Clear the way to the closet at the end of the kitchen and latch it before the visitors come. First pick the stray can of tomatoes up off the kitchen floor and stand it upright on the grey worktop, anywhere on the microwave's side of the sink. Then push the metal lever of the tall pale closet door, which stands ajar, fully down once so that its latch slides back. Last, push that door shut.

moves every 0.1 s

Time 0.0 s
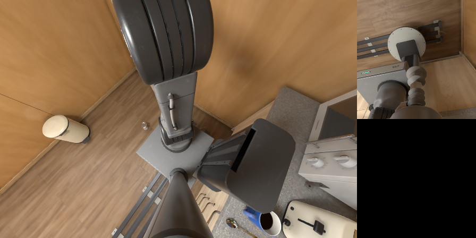C568 R462587369500600500558500581040e494530288

hold
R500501500
R500505500e500505500
R500510500e500511500
R500515500e500516500
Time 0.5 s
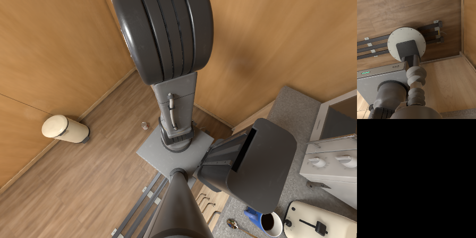C568 R462587369500600500558500581040e494530288

R500519500e500519500
R500523500e500520500
R500525500e500520500
R500524500e500520500
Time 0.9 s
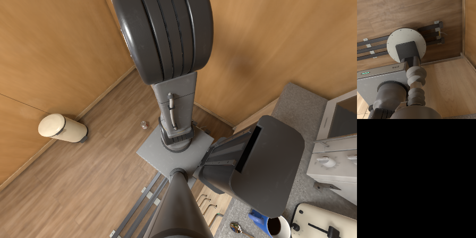C568 R462588369500600500558500581040e494530288

R500521500e500520500
R500520500e500520500
R500518500e500520500
R500519500e500520500
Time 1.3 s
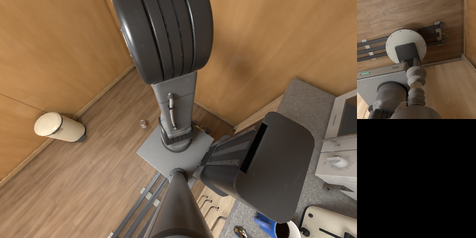C568 R462589369500600500558500581040e494530288

R500519500e500520500
R500520500e500520500
R500519500e500520500
R500520500e500520500
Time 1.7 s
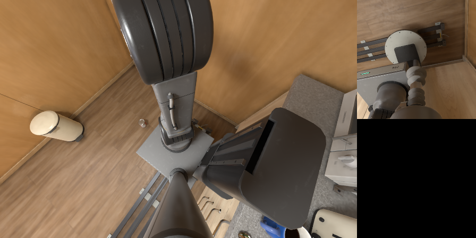C568 R462589369500600500558500581040e494530288

R500520500e500520500
R500520500e500520500
R500520500e500520500
R500520500e500520500
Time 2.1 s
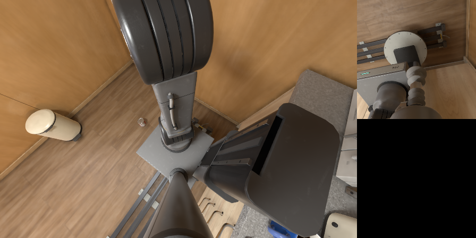C568 R462589369500600500558500581040e494531288

R500519500e500520500
R500520500e500520500
R500520500e500520500
R500520500e500520500
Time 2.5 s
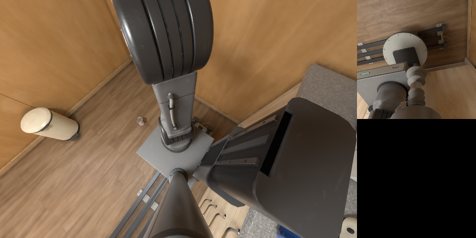C568 R462589369500600500558500581040e494530288

R500519500e500520500
R500518500e500520500
R500515500e500520500
R500511500e500516500
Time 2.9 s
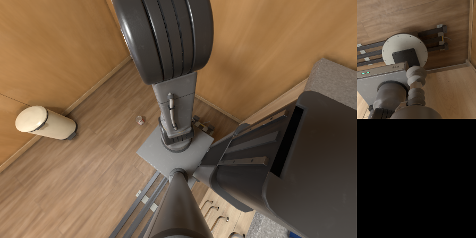C568 R462588369500600500558500581040e494530288

R500506500e500508500
hold
hold
hold
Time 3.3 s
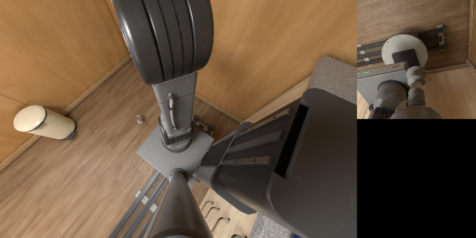C568 R462587369500600500558500581040e494530288

R500503500
R500508500e500507500
R500513500e500514500
R500516500e500519500
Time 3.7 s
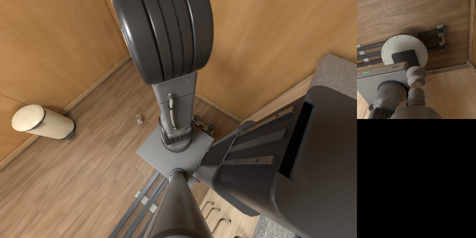C568 R462587369500600500558500581040e494530288

R500520500e500520500
R500525500e500520500
R500525500e500520500
R500522500e500520500
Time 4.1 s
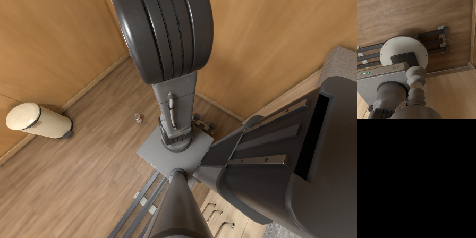C568 R462589369500600500558500581040e494530288

R500520500e500520500
R500520500e500520500
R500521500e500520500
R500519500e500520500
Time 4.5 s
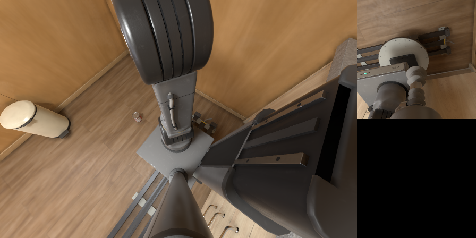C568 R462589369500600500558500581040e494529288

R500520500e500520500
R500520500e500520500
R500520500e500520500
R500519500e500520500
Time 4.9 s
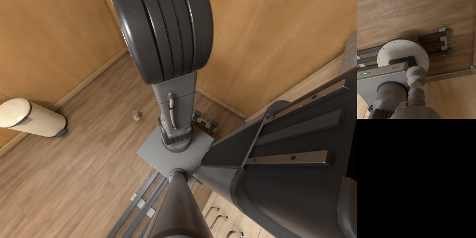C568 R462589369500600500558500581040e494530288

R500520500e500520500
R500520500e500520500
R500521500e500520500
R500520500e500520500
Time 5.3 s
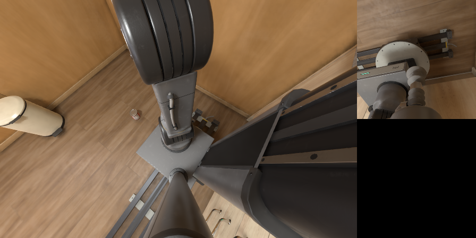C568 R462589369500600500558500581040e494529288

R500519500e500520500
R500519500e500520500
R500520500e500520500
R500520500e500520500
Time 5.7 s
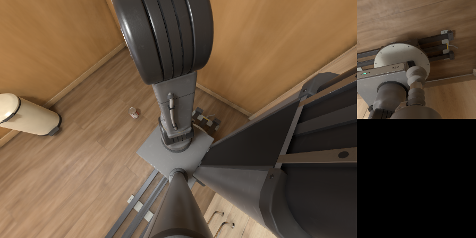C568 R462589369500600500558500581040e494529288

R500519500e500520500
R500517500e500520500
R500513500e500519499
R500508500e500513500
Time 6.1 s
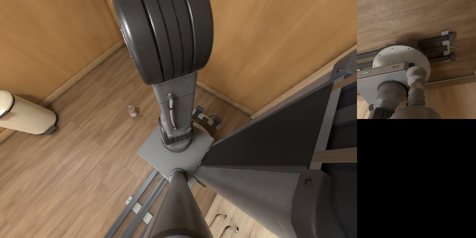C568 R462587370500600500558500581040e494530288

R500504500
hold
hold
hold
R495510500
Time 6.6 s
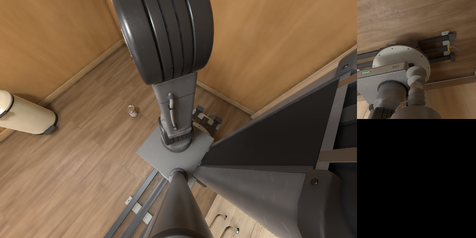C568 R462587370500600500558500581040e494530288

R489521500
R482533500
R477541499
R475545499
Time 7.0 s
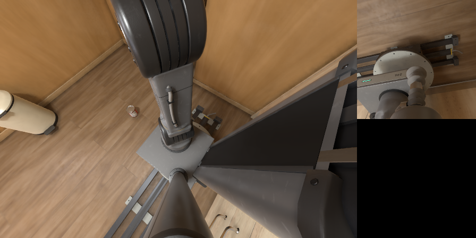C568 R455601369500600500558500581040e491530293

R475546500
R475547500
R475547499
R475547500
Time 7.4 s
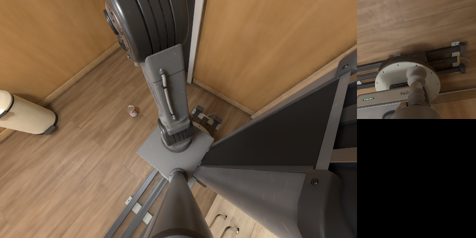C568 R445619369500600500558500581040e485533303

R475547500
R475547500
R475547499
R475547499
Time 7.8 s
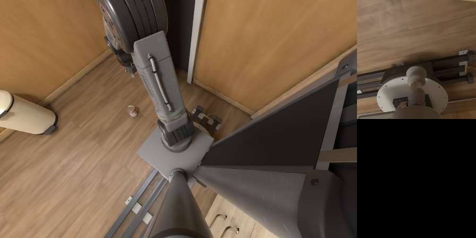C568 R432643369500600500558500581040e476539316

R475547500
R475546500
R475546500
R475546500
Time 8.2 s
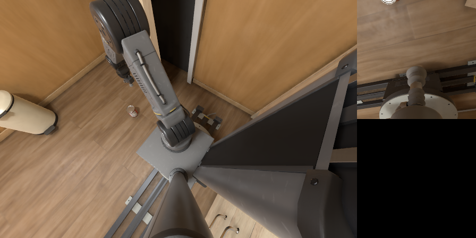C568 R421663369500600500558500581040e463550328

R474547499
R474546499
R474546499
R473546499
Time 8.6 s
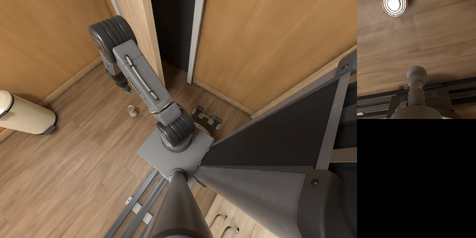C568 R409684369500600500558500581040e450565335

R473546499
R473545500
R474546500
R475547500
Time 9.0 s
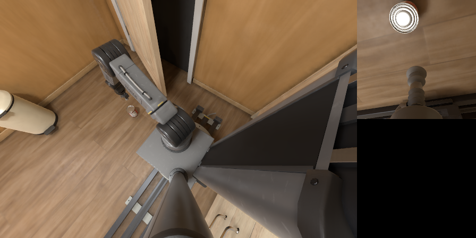C568 R398705369500600500558500581040e439585338

R477547500
R481546501
R485544502
R491535503
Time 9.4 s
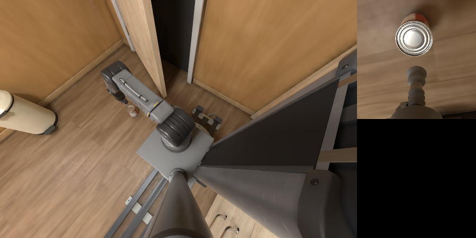C568 R389726369500600500558500581040e433607338

R496523503
R498511502
hold
R500500500
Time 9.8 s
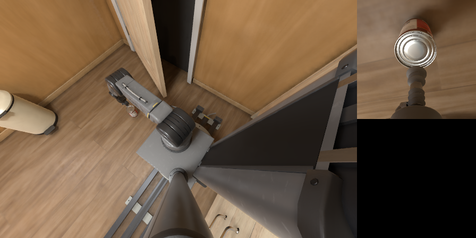C568 R388732370500600500558500581040e432615338

hold
R500501500500500500460
R500508500
R500517499
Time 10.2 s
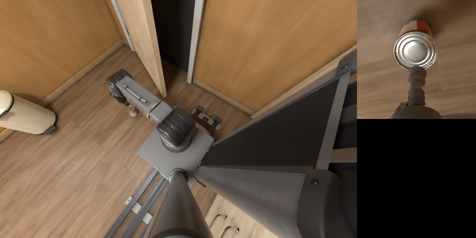C568 R388735370500600500558500581040e432616338

R500526498
R500530499
R500525500
R500517500
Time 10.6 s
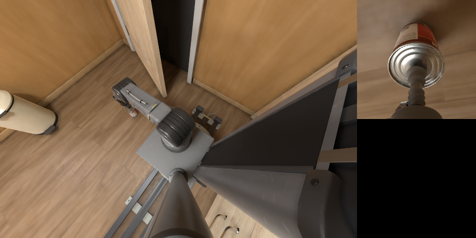C568 R388746369500600500558500581000e433628337

R500512500
R500510500
hold
hold
hold
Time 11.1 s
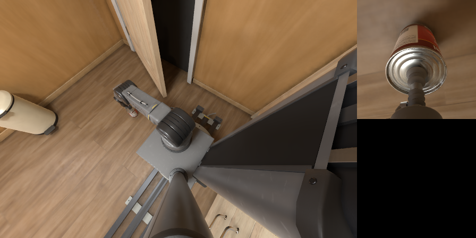C568 R388748369500600500558500581000e433632336

R500494500
R501481500
R503462500500501500500
R508450500500502500500
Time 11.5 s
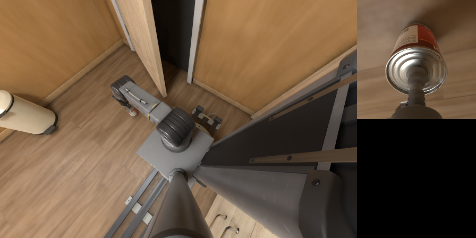C568 R389740369500600500559500581000e432622337

R517448500500504500500
R525451500500506500500
R531453500500507499500e516446507
R534455500500507499500e520448505
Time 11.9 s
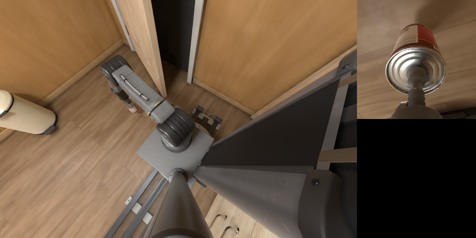C568 R399719369500600500565500576000e436596340

R535456499499508500500e520451500
R535456499499508500500e522453497
R536457499500508499500e524455496
R536456499500508500500e526457493
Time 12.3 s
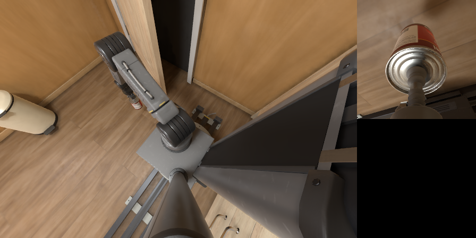C568 R412702368500600500572500569000e446575339

R535456500500508500500e528458490
R535456500500508499500
R535456499500508500500
R535457499500508500500
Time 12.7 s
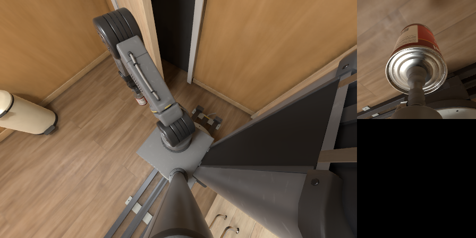C568 R429682368500600500581500558000e459557334

R535456500500508499500
R534456500500508500500
R534456500500508500500
R535456500500508500500
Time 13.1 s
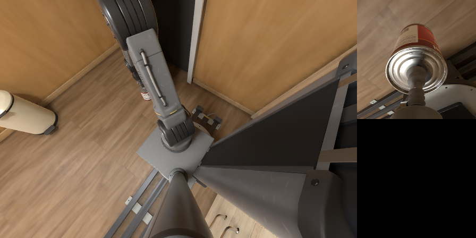C568 R444663368500600500588500548000e473543323

R534456500500508500500
R534456500499508499500
R534455500499507499500
R533455500500507500500
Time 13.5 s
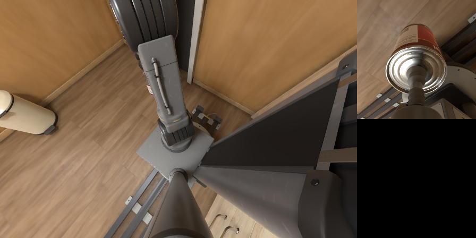C568 R459644368500600499593500538000e484535309

R533455501501508500500
R533455501500508500500
R533455500500508500500
R533455500500508500500
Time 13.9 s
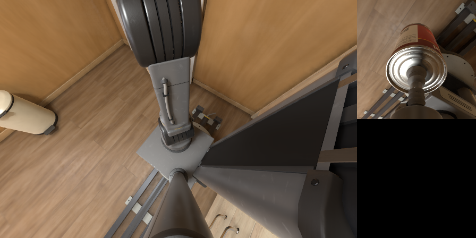C568 R474624368500600500596500526000e492531295

R533455499500508500500
R534455499500508500500
R534455498500508500500
R533455498500508499500
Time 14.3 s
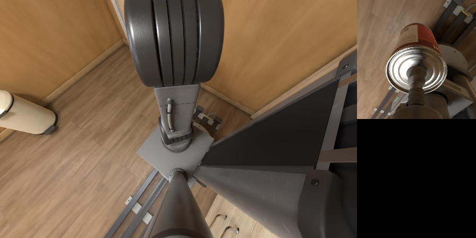C568 R488605367500600500599501515000e497530284

R533455498500509499500
R533455497500509500500
R533455496501508500500
R533455496501508500500
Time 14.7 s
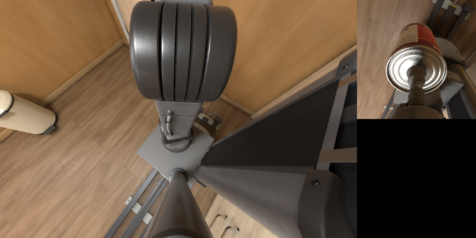C568 R501588366500600500600500503000e499530279

R533456496500509500500
R533456495500509500500
R533456494500509499500
R533456494500509499500
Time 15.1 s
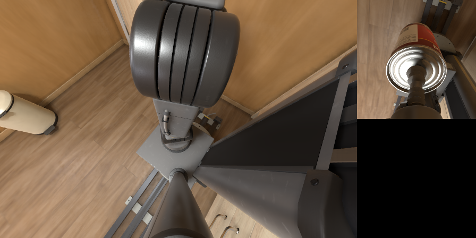C568 R515569364500600500599500490000e499530279

R531458495500508500500
R528461495500507500500
R522470496500506500500
R515480497500504500500
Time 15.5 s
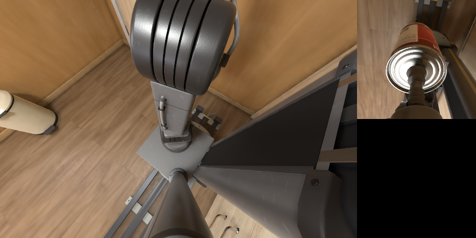C568 R529550361500600500597500477000e499530285

R508490499
hold
hold
hold
R500498500
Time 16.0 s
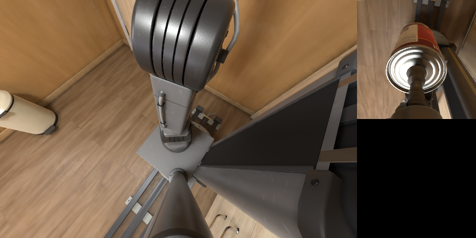C568 R531548361500600500597500476000e500530286

R500495500e499497500
R500490500500501500500e499491500
R500484500e499484500
R499478500e500480500
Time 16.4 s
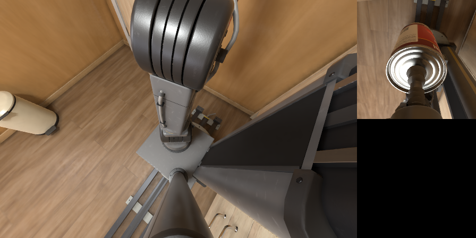C568 R531548361500600500597500475000e499530286

R500474500e500479501
R500473500e500479502
R500475500e500479501
R500477500e500479500
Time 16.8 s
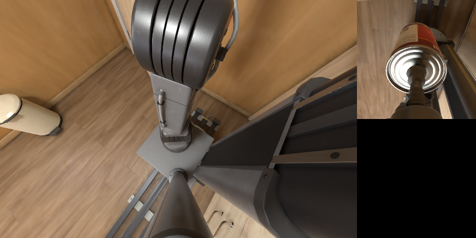C568 R531546361500600500597500475000e499530287

R500478499e500479499
R500479499e499479499
R500478500e499479500
R500478500e500479500
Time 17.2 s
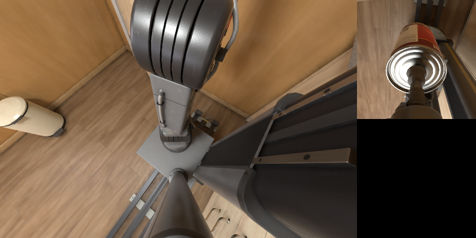C568 R531546361500600500597500475000e499530287

R500478500e500479500
R500477500e500479500
R500478500e500479500
R500479500e500479500
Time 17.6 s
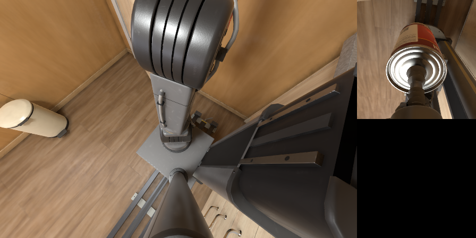C568 R531546361500600500597500475000e499530287

R500481500e500479498
R500487500e500483497
R500494499e500491498
R500497500e499499499
